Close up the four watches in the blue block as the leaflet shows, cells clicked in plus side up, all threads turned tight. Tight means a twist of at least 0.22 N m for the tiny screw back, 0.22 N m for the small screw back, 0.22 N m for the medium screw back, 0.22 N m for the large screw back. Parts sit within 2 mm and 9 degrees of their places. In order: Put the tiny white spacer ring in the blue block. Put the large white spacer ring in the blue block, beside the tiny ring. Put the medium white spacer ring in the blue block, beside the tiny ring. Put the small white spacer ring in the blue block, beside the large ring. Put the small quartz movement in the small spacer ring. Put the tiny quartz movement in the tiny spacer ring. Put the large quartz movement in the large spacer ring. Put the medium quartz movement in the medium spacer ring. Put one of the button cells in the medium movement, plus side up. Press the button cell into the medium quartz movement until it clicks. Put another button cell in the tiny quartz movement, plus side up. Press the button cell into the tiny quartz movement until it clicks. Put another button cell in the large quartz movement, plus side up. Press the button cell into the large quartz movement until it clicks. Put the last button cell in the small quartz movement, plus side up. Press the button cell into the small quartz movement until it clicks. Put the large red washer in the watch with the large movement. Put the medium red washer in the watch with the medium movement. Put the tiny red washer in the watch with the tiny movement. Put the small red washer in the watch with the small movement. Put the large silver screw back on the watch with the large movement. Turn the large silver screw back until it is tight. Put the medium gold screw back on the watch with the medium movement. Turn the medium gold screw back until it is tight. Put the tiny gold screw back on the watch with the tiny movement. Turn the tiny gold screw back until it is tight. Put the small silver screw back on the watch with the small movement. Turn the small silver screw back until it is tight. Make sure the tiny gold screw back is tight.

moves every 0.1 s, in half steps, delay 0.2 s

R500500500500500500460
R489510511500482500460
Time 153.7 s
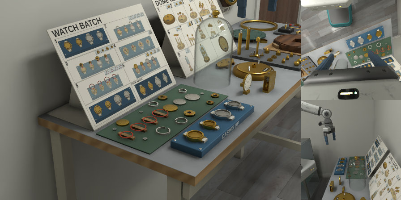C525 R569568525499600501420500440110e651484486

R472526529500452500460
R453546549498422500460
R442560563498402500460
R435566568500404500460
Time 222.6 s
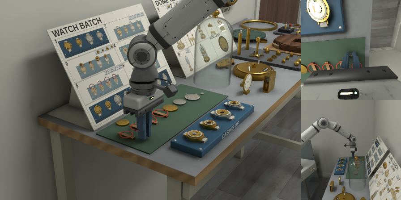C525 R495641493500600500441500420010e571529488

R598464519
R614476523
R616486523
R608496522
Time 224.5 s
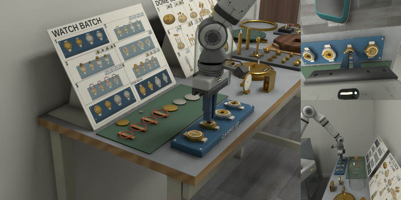C525 R538634501500600500441500420010e596503492

R500506500
hold
hold
R500502500500500500510
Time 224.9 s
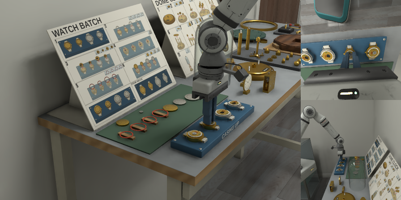C525 R538636501500600500441500420010e595504492

R500502500500500500508
hold
hold
hold
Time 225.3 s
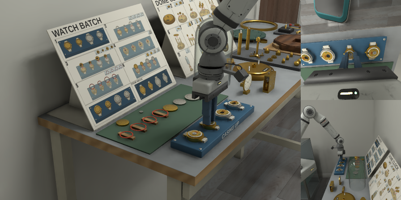C525 R538635501500600500441500420015e595504492

hold
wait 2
R500496500
R500492500498500500492
R500492500
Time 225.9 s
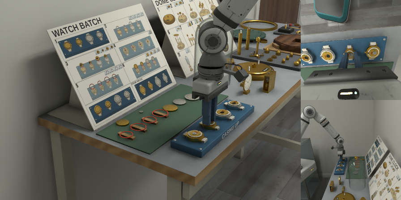C525 R538636501500600500441500420018e595504492

R500496500500500500500
hold
R500500498500500500496
hold
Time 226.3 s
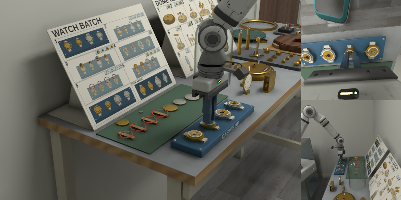C525 R538634501500600500441500420010e596504492

R500500500500500500497
hold
hold
R502502500
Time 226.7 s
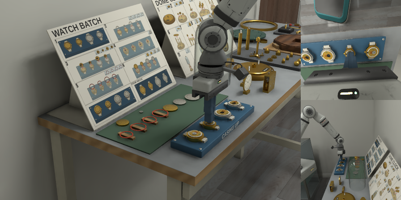C525 R538634501500600500441500419000e596504492

R500506500
R500510500
R500508500
R500508500
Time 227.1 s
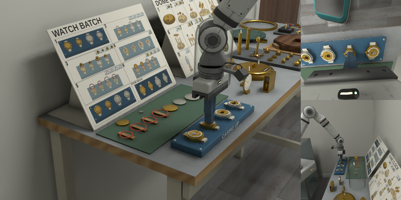C525 R538635501500600500441500419000e595504492

hold
hold
R500494500
R498482504500500500519
R476478517
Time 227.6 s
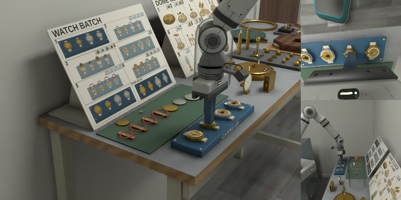C525 R538635501500600500441500419000e595504492

R451480534
R425490551
R412496561
R405502566
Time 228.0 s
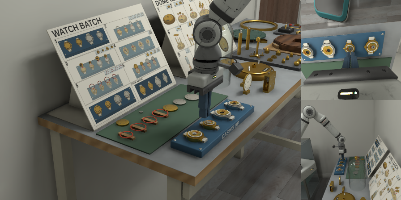C525 R533632505500600500441500419007e595505494

R405506566
R405512566
R405516565
R414524558
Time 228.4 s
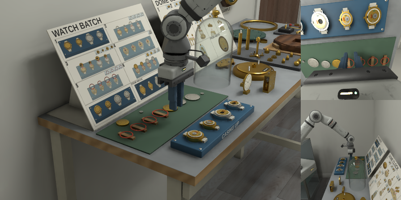C525 R514632518501600500441500419019e584515501

R427528551
R447528536
R467526522
R485516510
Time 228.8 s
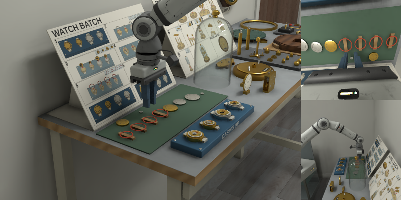C525 R497636531501600500441500420019e573531508

hold
hold
hold
R500508500
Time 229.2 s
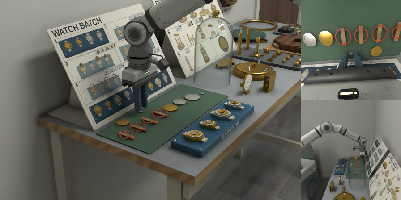C525 R492640534500600500441500419019e570537509

R500516500
R500518500
R500514500
hold
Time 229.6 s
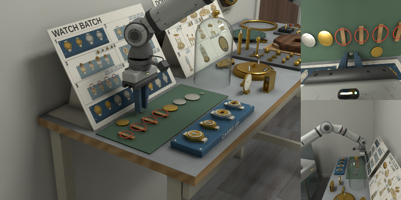C525 R492642534500600500441500419019e570537510

hold
R500500500500500500492
hold
hold
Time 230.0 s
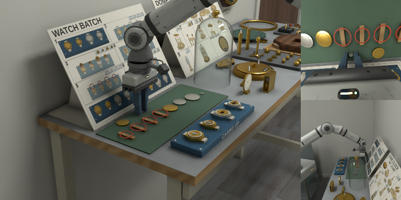C525 R492643534500600500441500419019e569538510

R500498500500500500495
hold
R500498500500500500496
R500500500500500500496
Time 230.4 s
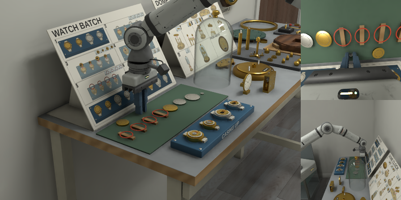C525 R492644534500600500441500419011e569539510

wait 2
R502486498
R504472499
R519462494
R540460489
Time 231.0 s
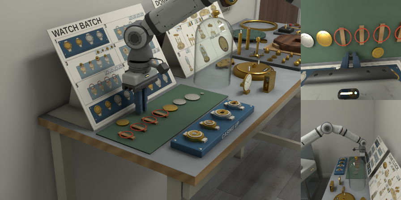C525 R492642534500600500441500419010e569538510

R565460480
R586466475
R596476472
R598484472
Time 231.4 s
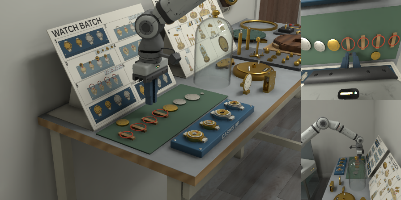C525 R502634531500600500441500419010e576527508

R598488472
R601492470
R601496470
R598500472
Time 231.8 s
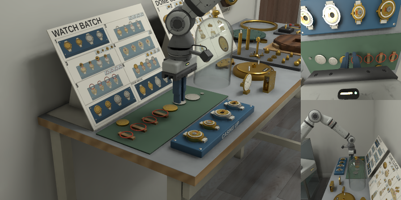C525 R522631525500600500441500419010e588512504

R590502473
R582504476
R561506482
R542508489
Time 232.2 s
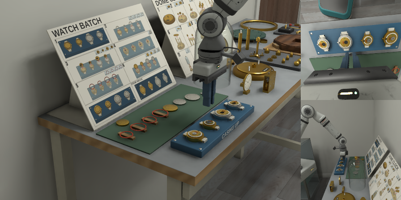C525 R542631519500600500441500419010e599503501

R521506495
hold
hold
hold
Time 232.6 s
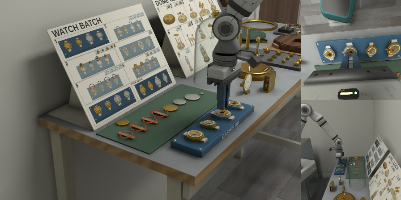C525 R549632517500600500441500419010e603500499

R500508500
R500514500
R500516500
R500510500
R500508500
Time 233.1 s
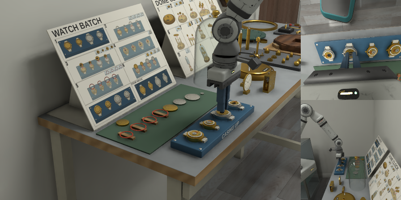C525 R549634517500600500441500419010e602500500

hold
R500502500
hold
hold
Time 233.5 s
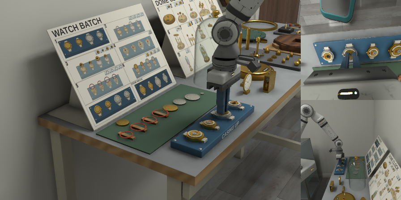C525 R549635517500600500441500419010e601501500

R500502500500500500510
R500502500500500500508
hold
hold
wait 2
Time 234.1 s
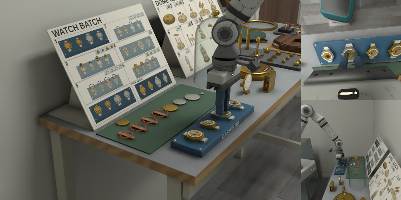C525 R549635516500600500441500419019e601501500

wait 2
R500496500
R500492500500500500492
R500492500
R500496500500500500492
R500500500500500500496
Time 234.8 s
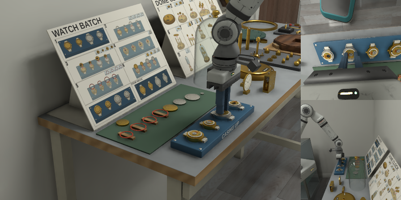C525 R549635517500600500441500419018e602501500

hold
R500500500500500500497
hold
R500504500
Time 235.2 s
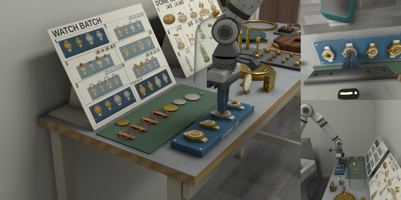C525 R549634517500600500441500419003e602501500

R500508500
R500508500
R500508500
hold
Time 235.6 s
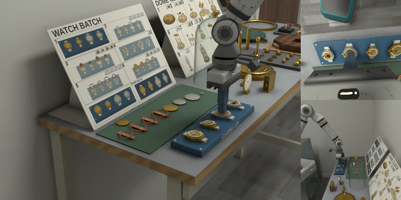C525 R549635517500600500441500419000e601501500

hold
hold
R500494500
R499482504500504500519
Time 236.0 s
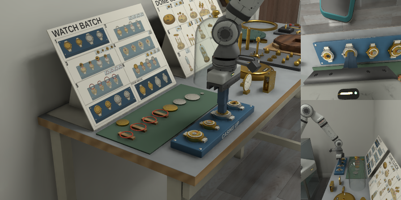C525 R549635517500600500441500419000e601501500

R495478526500520500500
R491480553500538500500
R488490581500554500500
R484496597500564500500
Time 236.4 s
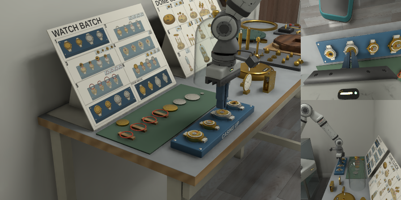C525 R549632520500600500434500425008e603500501

R483502603500570500500
R483504605502570500500
R483510605502570500500
R485516603502568500500
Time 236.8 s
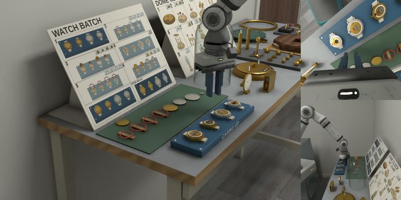C525 R546632540500600499407500463019e602503510

R484524595500566500500
R488528581500564498500
R491528557502554498500
R494524533502542500500
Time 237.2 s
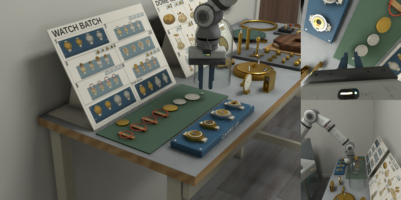C525 R543636561500600499401500511019e598510521

R496514514502526502500
R499506504
hold
hold
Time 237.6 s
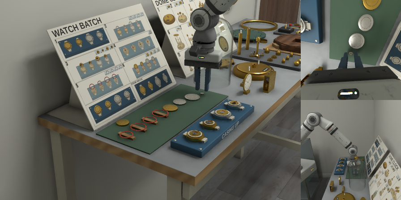C525 R542640567500600500407500537019e595516527

R500508500
R500516500
R502518500
R502512500
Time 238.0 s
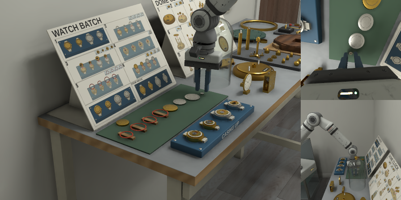C525 R542641567500600500407500537019e595516527

R500506500
R500502500
hold
R500500500500500500492
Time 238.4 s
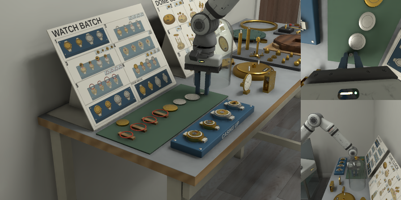C525 R542643567500600500407500537019e594518528

hold
R500500500
hold
R500498500500500500495
hold
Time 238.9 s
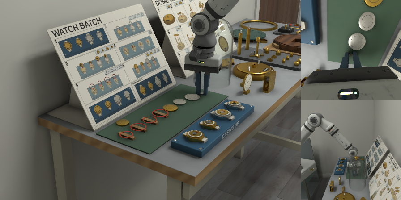C525 R542643567500600500407500537011e594518528

R500500500500500500496
hold
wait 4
R500486500
R502472496
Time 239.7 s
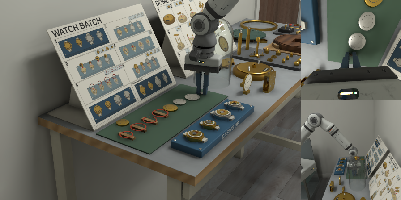C525 R542643567500600500407500537010e594518528

R510458483
R521454464
R532456440
R545464419
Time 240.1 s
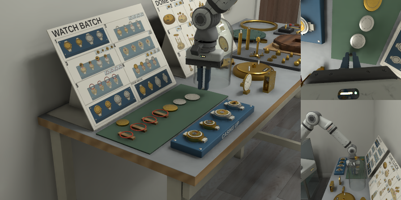C525 R543639566500600500407500537010e596515526

R552476408
R552488406
R548498411
R542502423
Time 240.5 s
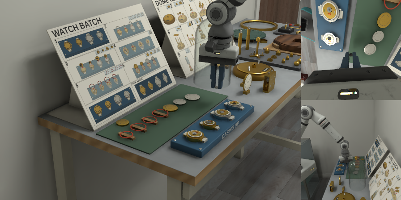C525 R552631548499600500407499537010e604504516

R534506442
R523508461
R510508481
R503502494500500498500
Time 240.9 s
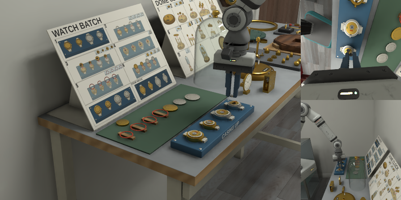C525 R560632534500600500407500537010e609498508

hold
hold
R500508500
R500516500
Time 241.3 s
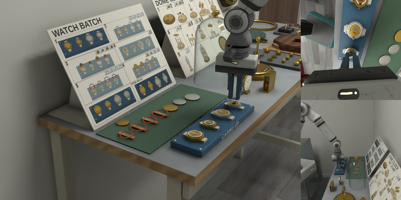C525 R560632532500600500407500537010e609498507

R500516500
R500512500
R500508500
R500506500
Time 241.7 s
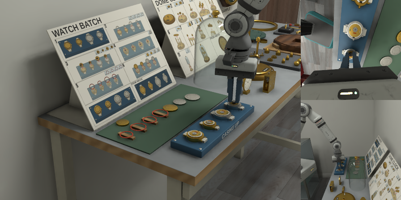C525 R560635532500600500407500537010e607499508

hold
hold
R500502500500500500510
R500502500500500500508
hold
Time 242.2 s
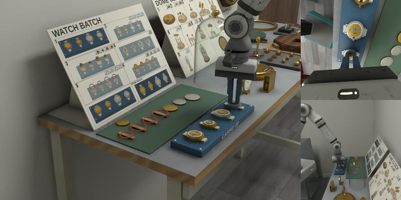C525 R560635532500600500407500537010e607500508

hold
hold
hold
R498496500
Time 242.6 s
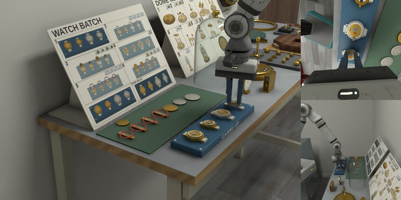C525 R561635532500600500407500537018e607500508

R498492500500500500492
hold
hold
hold
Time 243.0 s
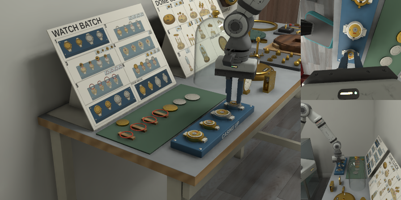C525 R560635532500600500407500537018e607499508

R500500500500500500496
hold
R500498500500500500497
hold
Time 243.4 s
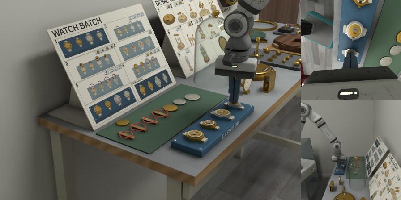C525 R560635532500600500407500537001e607499508

R500500500
R500504500
R500508500
R500510500
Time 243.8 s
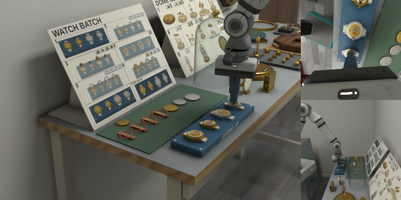C525 R560634532500600500407500537000e607499508

R500508500
hold
hold
R500494500
R496482499500498500540
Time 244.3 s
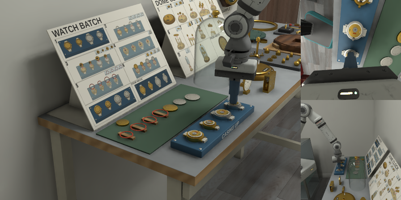C525 R560635532500600500407500537000e606500508

R472478498500492500540
R444482495500484500540
R414490495500478500540
R396496495500474500538
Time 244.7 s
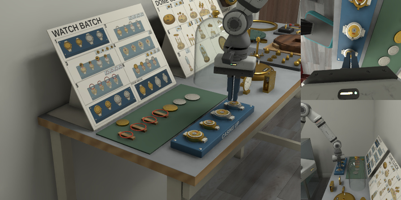C525 R558633532500600500406500535008e607499507

R390500492498472500500
R388504492498472502500
R388508492500472502500
R390514492500474502500
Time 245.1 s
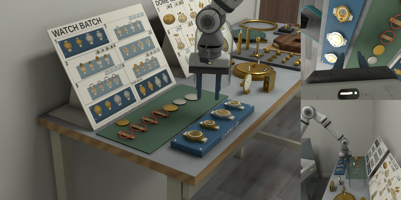C525 R538631531501600500402501517044e597505507

R400520493500474502500
R414526495500474502500
R438526496500478502500
R460524497500482500500
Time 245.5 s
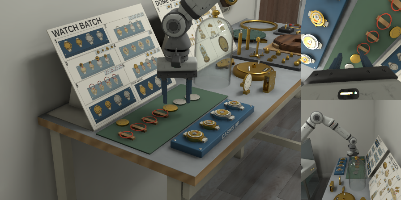C525 R518634530501600500400501500055e584517507

R482514500
hold
R500498500500500502500
hold
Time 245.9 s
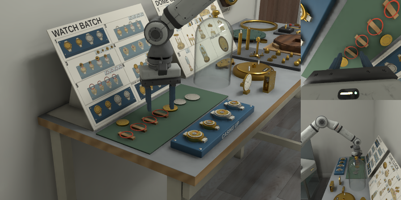C525 R506639529501600500401501485055e577525507

hold
R500508500
R500516500
R500518500
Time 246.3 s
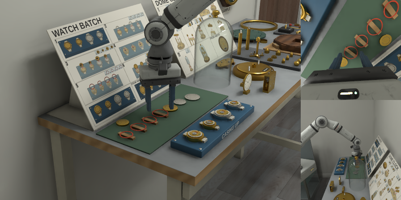C525 R506639529500600500401500485055e577525507

R500512500
R500506500
hold
hold
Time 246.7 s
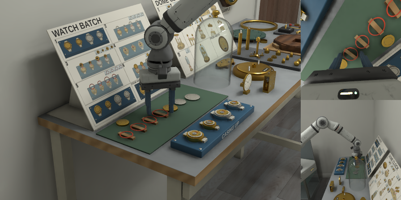C525 R506642530500600500401500485055e576526507

R500498500500500500493
hold
hold
R500500500500500500493
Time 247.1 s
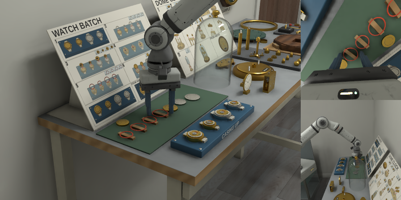C525 R506642530500600500401500485052e576526507

hold
R500500498500500500493
R500500498500500500504
hold
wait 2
